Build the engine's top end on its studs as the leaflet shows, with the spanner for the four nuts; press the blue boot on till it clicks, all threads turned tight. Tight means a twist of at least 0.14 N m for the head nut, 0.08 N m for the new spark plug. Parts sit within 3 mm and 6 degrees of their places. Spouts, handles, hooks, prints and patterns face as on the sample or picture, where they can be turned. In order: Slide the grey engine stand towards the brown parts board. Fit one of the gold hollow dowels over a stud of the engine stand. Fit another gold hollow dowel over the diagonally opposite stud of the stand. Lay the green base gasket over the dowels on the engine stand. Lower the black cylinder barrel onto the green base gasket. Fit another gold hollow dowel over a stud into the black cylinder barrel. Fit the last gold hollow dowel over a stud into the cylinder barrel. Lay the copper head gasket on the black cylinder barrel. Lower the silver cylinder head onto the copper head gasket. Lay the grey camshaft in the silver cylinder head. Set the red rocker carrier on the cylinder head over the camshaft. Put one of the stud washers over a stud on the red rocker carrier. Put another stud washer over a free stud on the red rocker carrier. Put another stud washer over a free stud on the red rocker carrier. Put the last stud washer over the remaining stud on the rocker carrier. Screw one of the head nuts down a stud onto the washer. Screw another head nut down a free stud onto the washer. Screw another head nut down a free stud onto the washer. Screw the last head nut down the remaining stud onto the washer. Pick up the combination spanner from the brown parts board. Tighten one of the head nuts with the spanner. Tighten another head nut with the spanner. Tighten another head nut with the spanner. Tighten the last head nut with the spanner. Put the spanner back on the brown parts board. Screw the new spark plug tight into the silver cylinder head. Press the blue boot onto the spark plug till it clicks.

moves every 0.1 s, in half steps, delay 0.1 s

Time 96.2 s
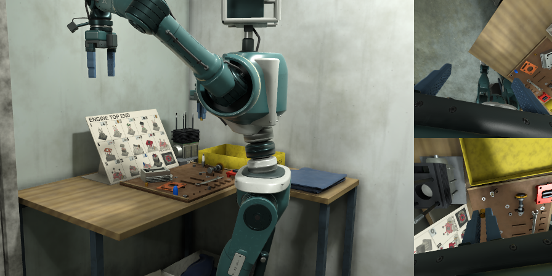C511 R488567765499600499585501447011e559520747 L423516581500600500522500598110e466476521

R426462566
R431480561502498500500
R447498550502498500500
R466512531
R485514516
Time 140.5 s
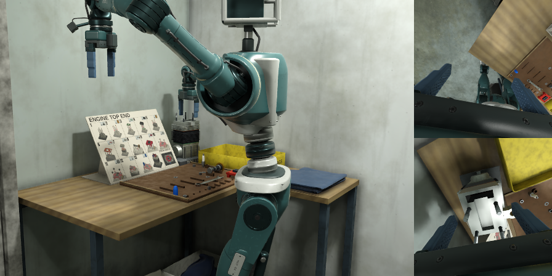C511 R475571795499600500570501429100e533532748 L422516581500600500522500598110e466475521

R526444444500484500500
R539476417500470500500
R546502400500456500500
R547520392500446500500
R547530392498442500500
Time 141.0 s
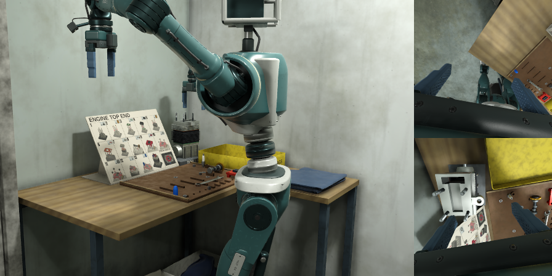C511 R484562777498600501586502450100e551523749 L423516581500600500522500598110e466475521

R544538398496438499500
R543542406496436499500e553448475
R540546411498436500500e544464477
R537548413498436500500
R537552417498438500500
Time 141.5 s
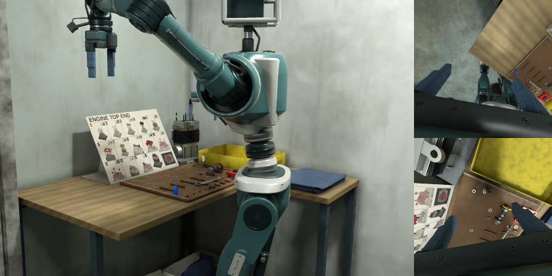C511 R495573751499600501600501505100e569505743 L423516581500600500522500598110e466475521

R536558421498438500500
R536564423498438500500
R533572427500438500500
R530584432500442500500
R527592440500448500500
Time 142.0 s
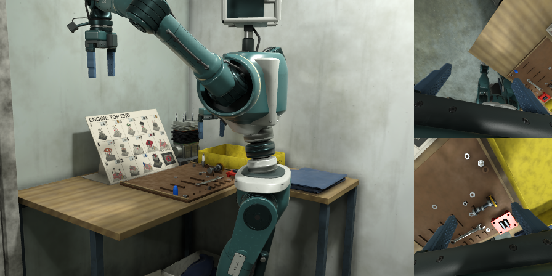C511 R506593729499600500577501564100e571501741 L423516581500600500522500598110e466475521

R520586457500460500500
R513574472500472500500
R506556487500484500500
R503540494500492500500
R500522498
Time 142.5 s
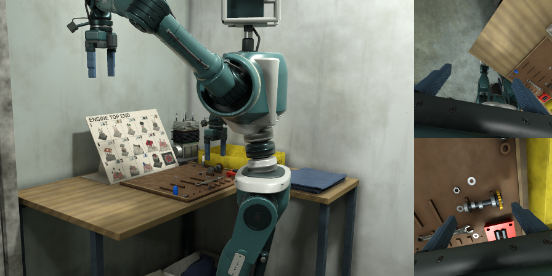C511 R509611722499600500560501580100e564509745 L422516581500600500522500598110e466475521

hold
hold
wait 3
R499500504
hold
hold
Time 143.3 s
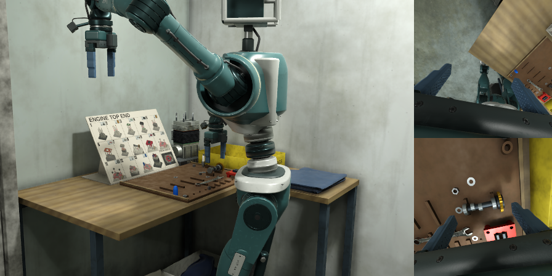C511 R509612722499600500560501580100e564510745 L423516581500600500522500598110e466475521

hold
R500506500496498497500
R500514500493498495500
R500520500493500493500
R500522500
R500524500498500498500
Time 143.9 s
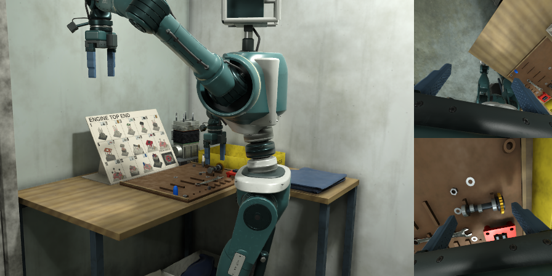C511 R508615722502600496559502581100e562513746 L422516581500600500522500598110e466475521

R502524500
R502522500
R500518500
R500510500
hold
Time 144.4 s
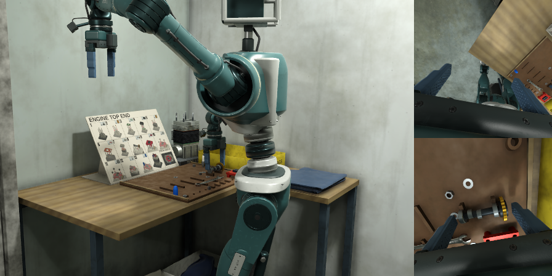C511 R509621722503600496559502581100e560517747 L423516581500600500522500598110e466475521

hold
R500500500500500500460
R500500500500500500460
R500500500500500500460
R500500500500500500460
R500500500500500500490
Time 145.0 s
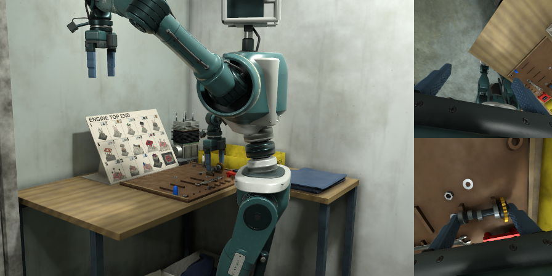C511 R509621722503600496559502581086e560517747 L422516581500600500522500598110e466475521

R500500500500500500490
R500500500500500500490
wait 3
R500498500
R500488500
R500474500
R498460502
R497444504
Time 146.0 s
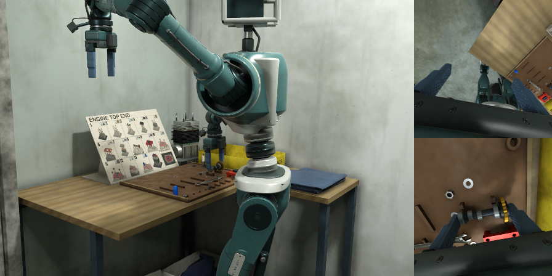C511 R509618722503600496559502581086e561515747 L422516581500600500522500598110e466475521

R494428511
R491414519500502500500
R485408530502504500500e536464480
R479406541502504502500e536474480
R474410554502504502500
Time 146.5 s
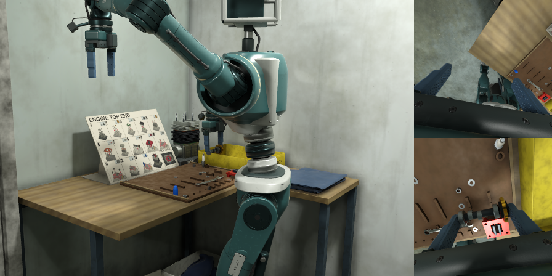C511 R506596727502600496561501580086e570503742 L422516581500600500522500598110e466475521

R471416562502506502500
R466424569502506502500
R462428577504506503500
R460436580504506503500
R457442584504506503500
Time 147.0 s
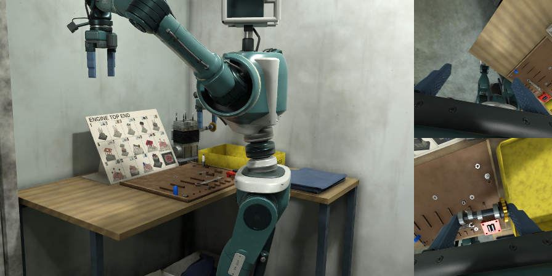C511 R498576744500600498564502577086e571503741 L423516581500600500522500598110e466475521

R457448588504506503500
R456454590
R456460592504504503500
R453464595504506503500
R453472597504506503500
